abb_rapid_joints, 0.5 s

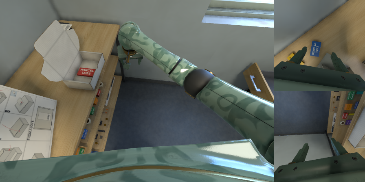R joints 58 0 -53 68 65 -112 -95, 574 -13 941, 30 0 -95, 1 100 0, 75. L joints 64 84 -73 71 110 -76 38, 409 662 968, 18 9 -98, 48 -88 0, 82. Torso joints 387. Base. Camera 117 -5 1408, 51 -4 -86, -8 -100 0
T_ROB_R: MoveAbsJ [58.4,0.0,-53.1,68.2,64.6,-111.9,-94.9], vmax, fine, tool0;
T_ROB_R: g_MoveTo 74.8;
T_ROB_L: MoveAbsJ [63.6,84.1,-73.0,71.5,109.7,-75.8,38.0], vmax, fine, tool0;
T_ROB_L: g_MoveTo 81.5;
Set_torso [386.7];
Set_base [0.0,0.0,0.0];

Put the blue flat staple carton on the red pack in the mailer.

T_ROB_L: MoveAbsJ [56.1,83.7,-76.7,72.3,106.5,-62.9,39.1], vmax, fine, tool0;
Set_base [0.0,0.2,0.0];
